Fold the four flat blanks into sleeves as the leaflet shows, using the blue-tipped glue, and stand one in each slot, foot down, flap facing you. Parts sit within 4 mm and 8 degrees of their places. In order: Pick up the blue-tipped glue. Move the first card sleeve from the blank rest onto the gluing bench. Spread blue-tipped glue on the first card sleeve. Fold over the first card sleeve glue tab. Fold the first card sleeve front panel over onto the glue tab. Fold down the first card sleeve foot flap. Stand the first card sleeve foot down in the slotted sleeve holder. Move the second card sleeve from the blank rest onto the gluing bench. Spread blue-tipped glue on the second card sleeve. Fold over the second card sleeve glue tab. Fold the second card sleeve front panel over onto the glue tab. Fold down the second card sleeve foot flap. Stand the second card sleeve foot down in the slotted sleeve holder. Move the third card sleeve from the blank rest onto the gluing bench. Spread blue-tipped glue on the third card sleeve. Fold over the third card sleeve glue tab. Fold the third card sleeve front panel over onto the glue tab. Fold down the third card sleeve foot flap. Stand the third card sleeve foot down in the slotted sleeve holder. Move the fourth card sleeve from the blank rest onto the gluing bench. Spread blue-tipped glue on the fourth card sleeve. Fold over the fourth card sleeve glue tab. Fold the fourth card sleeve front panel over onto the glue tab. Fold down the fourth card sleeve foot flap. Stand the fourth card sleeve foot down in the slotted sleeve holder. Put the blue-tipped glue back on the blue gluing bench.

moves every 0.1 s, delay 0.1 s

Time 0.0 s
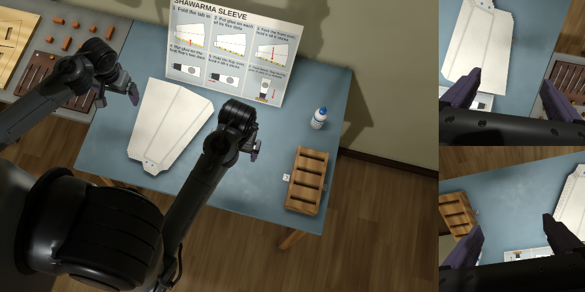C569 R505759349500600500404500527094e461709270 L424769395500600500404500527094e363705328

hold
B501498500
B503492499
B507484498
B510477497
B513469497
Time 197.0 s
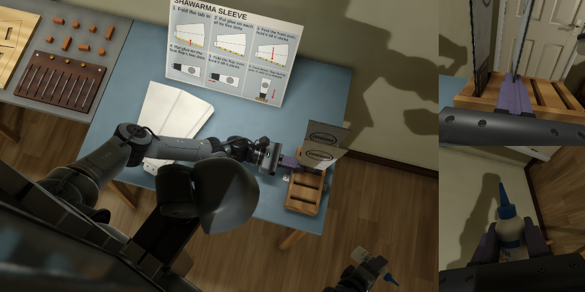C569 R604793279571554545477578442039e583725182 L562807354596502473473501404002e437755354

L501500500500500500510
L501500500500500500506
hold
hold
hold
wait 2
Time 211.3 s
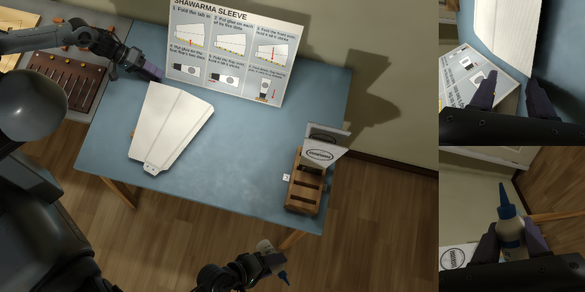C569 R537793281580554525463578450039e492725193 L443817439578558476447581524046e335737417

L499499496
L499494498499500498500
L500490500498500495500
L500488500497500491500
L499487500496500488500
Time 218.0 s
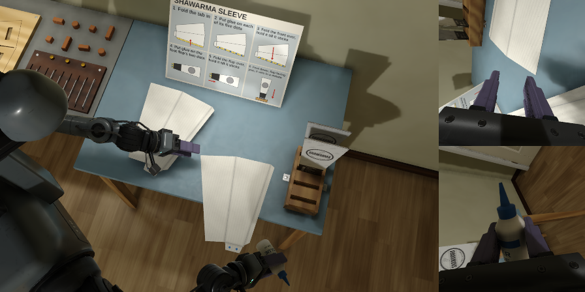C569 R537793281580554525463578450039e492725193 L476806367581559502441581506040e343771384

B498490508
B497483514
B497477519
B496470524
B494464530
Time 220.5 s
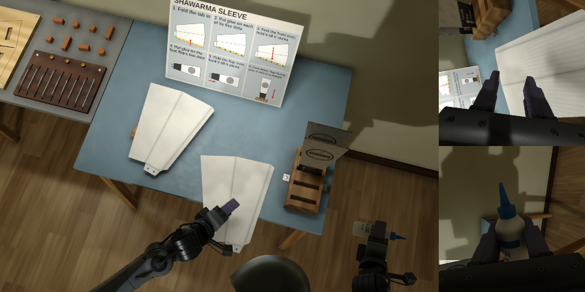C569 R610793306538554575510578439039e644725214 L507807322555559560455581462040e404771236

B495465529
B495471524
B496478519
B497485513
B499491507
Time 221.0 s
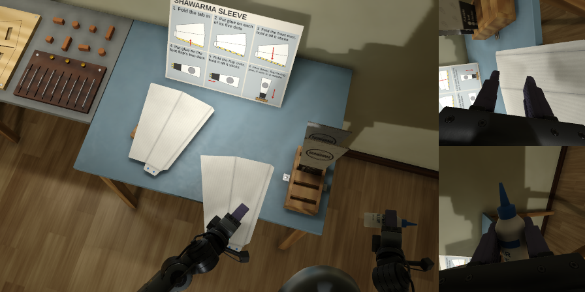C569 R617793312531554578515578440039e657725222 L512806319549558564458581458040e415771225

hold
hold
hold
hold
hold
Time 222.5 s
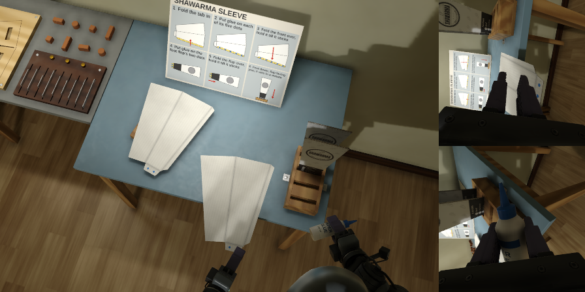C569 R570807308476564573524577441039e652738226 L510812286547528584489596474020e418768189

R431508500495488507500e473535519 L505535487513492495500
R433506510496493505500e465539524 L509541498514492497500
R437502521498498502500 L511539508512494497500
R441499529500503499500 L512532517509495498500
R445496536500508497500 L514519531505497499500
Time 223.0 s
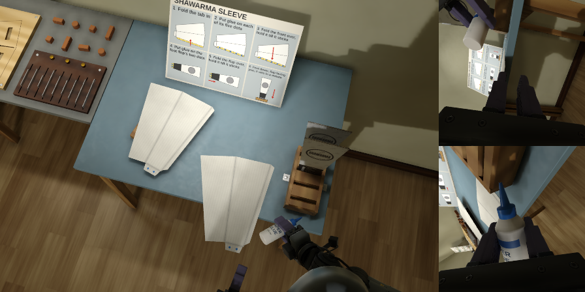C569 R534811313461566564526575439039e631760239 L514831283536503593500600497020e444776190

R450497539500511496500 L517507543
R459506535499512495500 L518501550
R471515527499511495500 L517499548e518507535
R486513514499507497500 L512499528
L504500508
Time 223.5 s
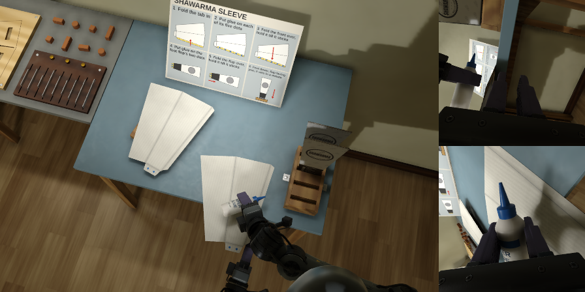C569 R511814331479569569520572434039e602769253 L523834307534499594501600501020e456780206

hold
hold
hold
hold
R500500501
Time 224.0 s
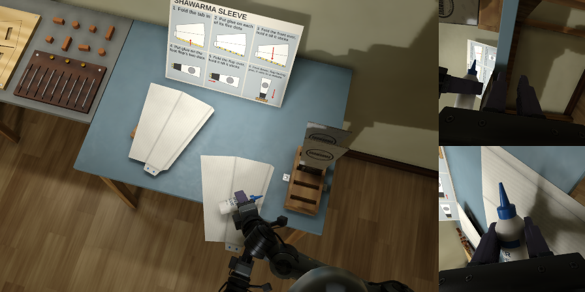C569 R511815331480570569519572433039e602769253 L523834307535500594500600500020e456780206

R500500501 L500500500
hold
hold
hold
hold
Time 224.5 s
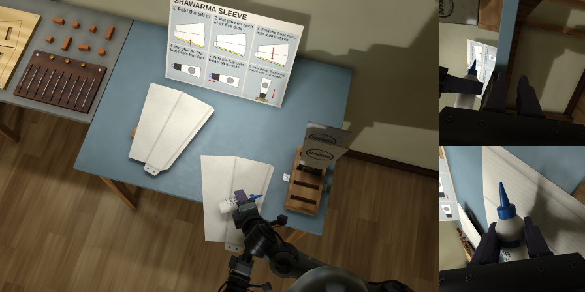C569 R511815331480570569519572433039e602769253 L523834307535500594500600500020e456780206

hold
Le498501506
Le497501510
R500503500
R500509500 L501500500
R500513498500501500500 L501501499501500500500
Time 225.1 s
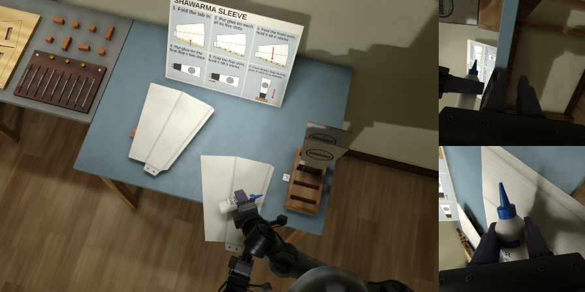C569 R511816332480570569519572433039e602769253 L523834307535500594500600500020e454780208

R501511499
R500508500 L500497500
R500507500 L500491501
R500505499 L500488500500499501500e490500499
R500505499 L499488499500498501500
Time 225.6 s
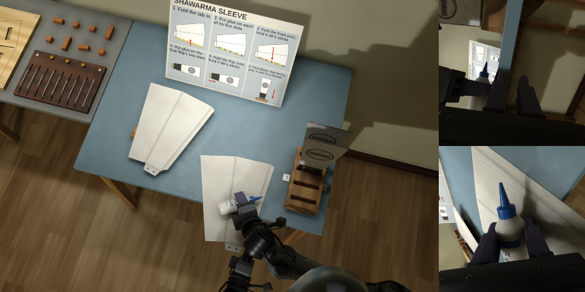C569 R511820331481569569519572433039e601770253 L524831307534500594499600500019e453780208

L500487499500497500500
L501486500500494499500
L498489502500490500500
L495494503500488500500
L494496504500487500500
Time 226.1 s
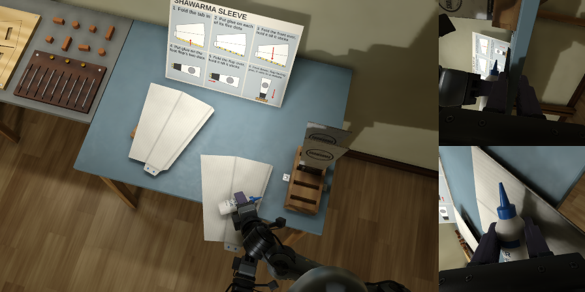C569 R511820331481569570518572433039e601770253 L523826308521500598500600500020e458780205

L492497505501486500500
L492499505501486500500
L493501504500486500500e533495505
L495501502499488500500e527496508
L497501501e514498505
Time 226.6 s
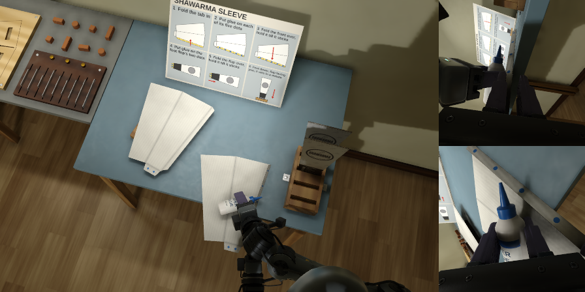C569 R511820331481569570518572433039e601770253 L520825310496499600500600501020e474778206

hold
hold
L499500500500500500500
hold
L499500499500500500480
hold
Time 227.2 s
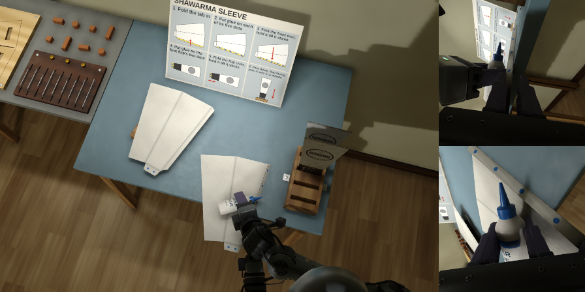C569 R511820331481569570518572433039e601770253 L519825310495499600500600501020e475778206

hold
hold
hold
hold
hold
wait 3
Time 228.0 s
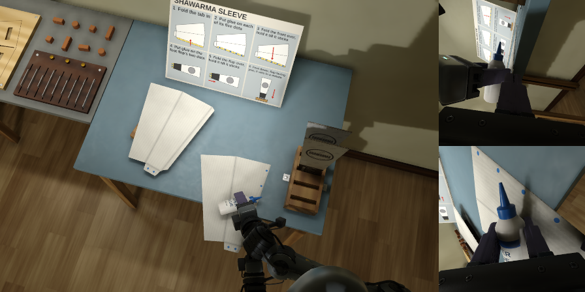C569 R511820331481569569518572433039e601770253 L519825310495499600500600501001e475778206

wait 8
L500501499500500500525
hold
hold
hold
hold
hold
hold
hold
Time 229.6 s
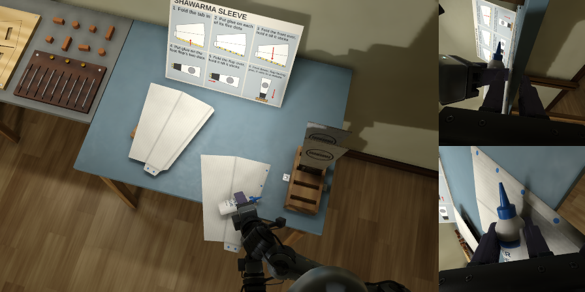C569 R511820331481569569518572433039e601770253 L519826310495500600500600500026e475778206

R502498500500501501500 L496499498500503500500
R503483502499502502500 L488499492500509500500
R503475507498508507500 L480500487500512500500
R505481515497518516500 L474500489500511500500
R510492521496524522500 L473499493500508500500
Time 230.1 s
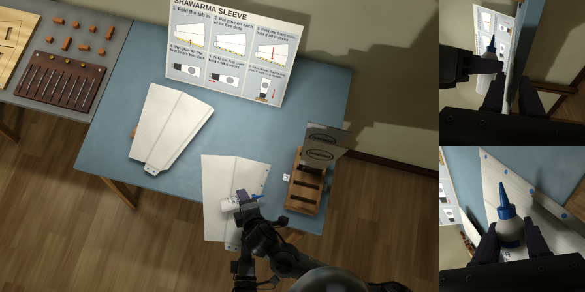C569 R513813333481569570506572430039e600771251 L513825306508500600500600500026e456780201

R513497523496526524500 L472499497
R513499523496527524500 L470500500501501500500
R512499522496526523500 L468501500501501500500e472496499
R511498522496526523500 L467500500e471495500
R511498522496526524500 L467499501
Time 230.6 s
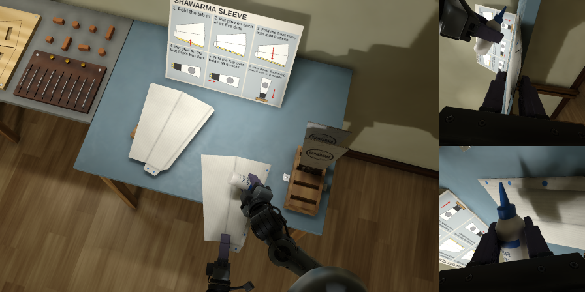C569 R519812346486568572442554438039e589776243 L496825305514499599500600501026e439778200

R512499522496526524500 L474500500500501500500
R513499521496526523500 L488500500
R512499521496526523500
R512499522496526523500 L501500501500499500500
R509499518497521519500
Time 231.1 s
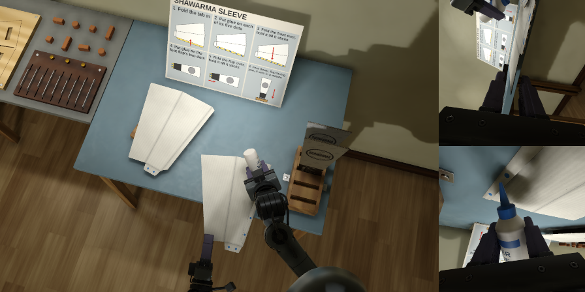C569 R526812358491569572404513476039e572777241 L488825305515499599500600501026e434776199

R504499509498510509500 L500500500
hold
R501499499500500500500
hold
hold
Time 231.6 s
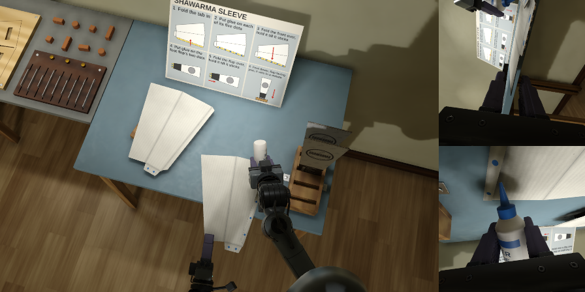C569 R527811361493570571401500490039e569777241 L488825305514500599499600500026e434777199

hold
hold
hold
L500500499
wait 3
R505500511501501500500
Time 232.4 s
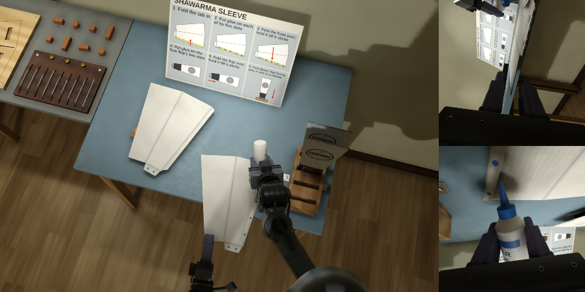C569 R527811361493570571401500490039e569777241 L488825305514500599499600500026e434777199

R511502522
R513504527500501500500
R512506525
R507507512
R503506499
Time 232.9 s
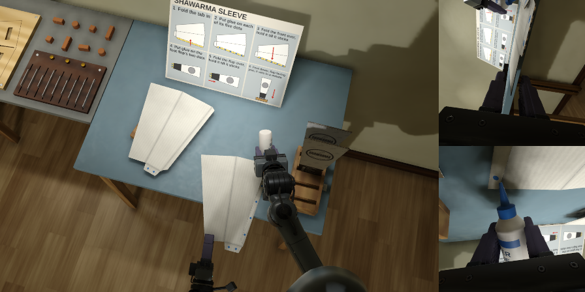C569 R533814373494569572400500492039e568774249 L488825305514500599499600501026e434777199

R501504496 L500501499
R500501498
hold
R500499501
R500497503
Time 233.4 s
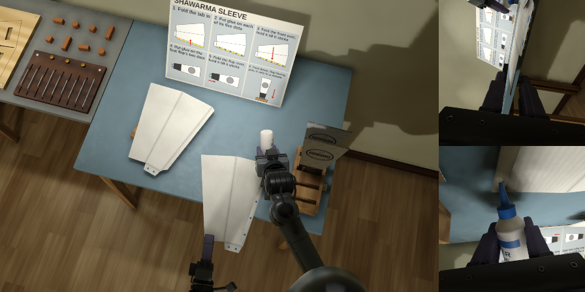C569 R533815372494569572400500491039e568774248 L488825305514500599499600501026e434777199

R498494502
R491494485
R486496468
R488502468
R493504479
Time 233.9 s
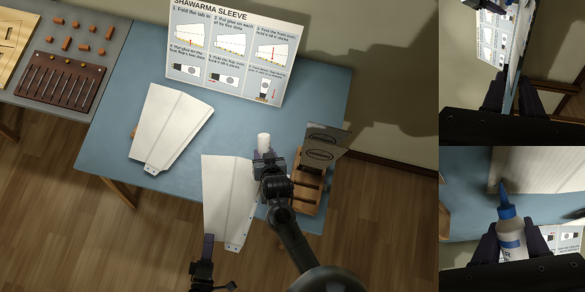C569 R530813365494569572400500491039e568776243 L488825305514499599499600501026e434777199

R498504490
R500504495
R500504496
hold
hold
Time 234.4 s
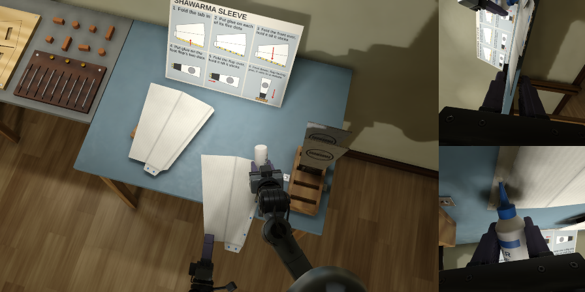C569 R528815358494569572400500491039e569778238 L488825305514500599499600500026e434777199

R500499501
R500496504
R498494502
R492494486
R486496468
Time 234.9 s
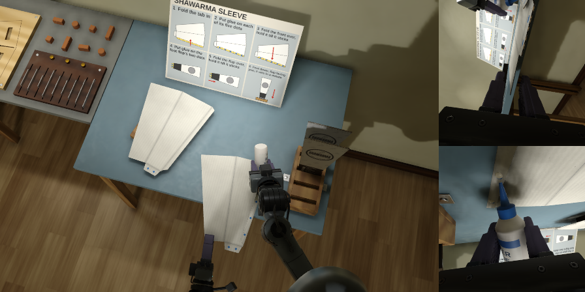C569 R527813359494569572400500491039e569778238 L488825305514500599499600501026e434777199

R488501468
R494504479e506502490
R498504490
R500504495
R500504496
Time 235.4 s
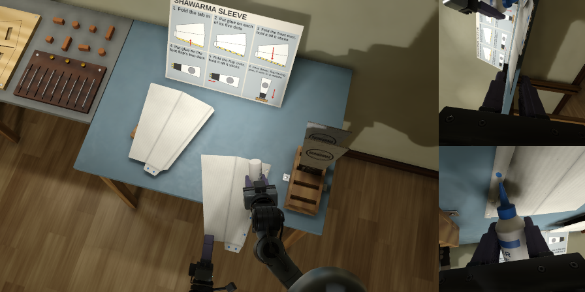C569 R523814347494569572400500491039e571779232 L488825305514500599500600500026e434776199

hold
hold
hold
R500497503
R498494502
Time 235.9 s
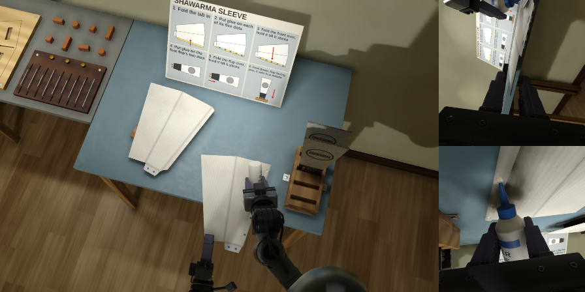C569 R523815346494569572400500491039e572779231 L488825305514500599499600500026e434776199

R492494486
R486496468
R488501468
R493503479
R498504490
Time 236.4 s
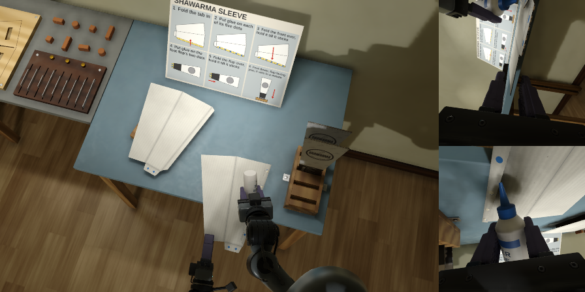C569 R519813336494569572400500491039e572780227 L488825304514500599499600500026e434776199

R500505495
R500504497
R500501498
hold
hold
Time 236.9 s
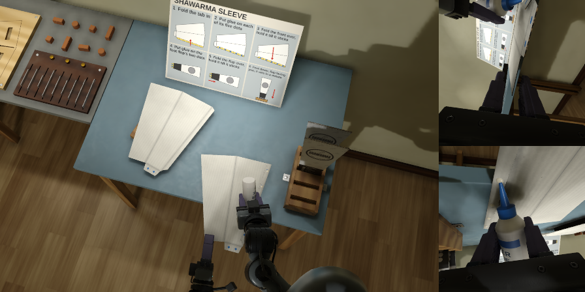C569 R518815333494569572400500491039e573780224 L488825305514500599499600500026e434776199

R500497503
R498494502
R492494486
R486496468
R488500468
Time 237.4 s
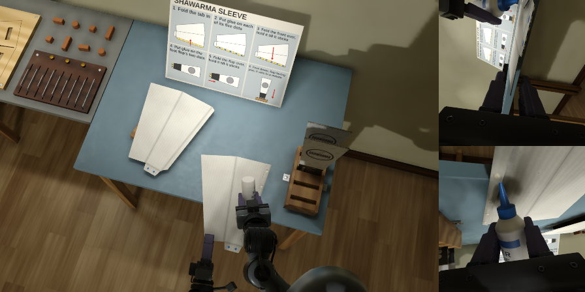C569 R516813329494569572400500491039e572780222 L488825305514499599499600501026e434776199

R493504479
R498504490
R500505494
hold
R500502498
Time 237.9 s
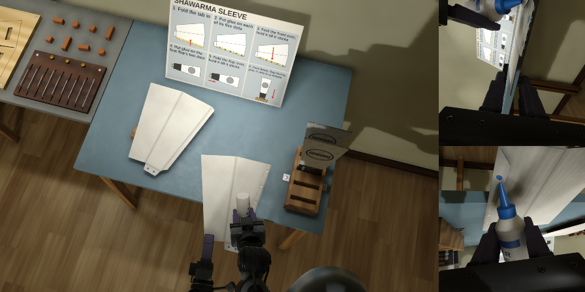C569 R513815320494569572400500491039e572780218 L488825305514500599500600501026e434776199

R500500500
R500499501
R500496503
R498494503
R491492493
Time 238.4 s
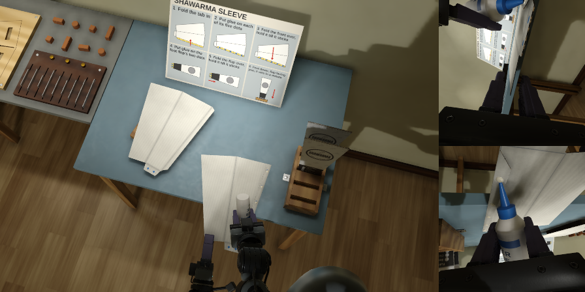C569 R513815320494569572400500491039e572780218 L488825305514500599499600500026e434776199

R483492481
R479493474e487499494
R480494475
R489496486
R496498496
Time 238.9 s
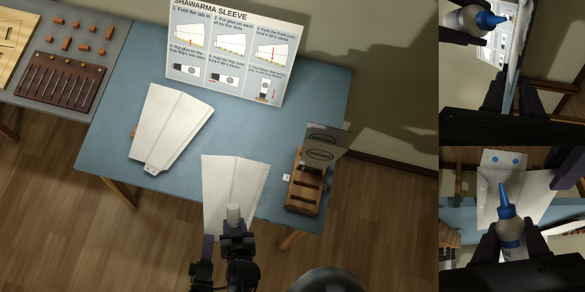C569 R505811311494569572400500491039e566780215 L488825304514500599499600500026e434777199

hold
hold
R507488507 L499500501500501500474
R513476514 L498500502500502500500
R514474517 L498500503500502500500
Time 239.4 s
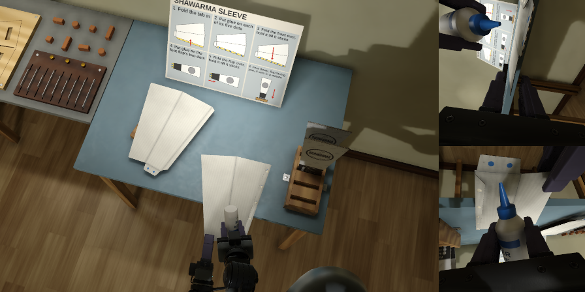C569 R506807312494569572400500491039e566780217 L487825305515500599499600500026e433776199

R513477516500500499500e489498502
R510482512501499498500e488498499
R507486508501497497500 L500500499
R507488509501495495500
R506489511501494494500
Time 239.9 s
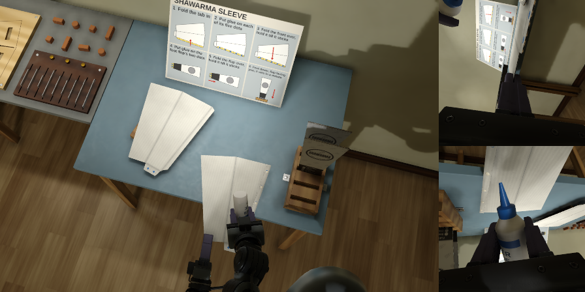C569 R512796319494569572401504488039e563779220 L487825305516500599499600500000e432776199

R504491511502492492500
R503492510502490491500e500499506 L500499500500500502500
R503493509502488489500e497499501 L501495500502500513500
R502494510502486487500e503500507 L501490500504500524500
R501495511503484485500 L502488500505500528500
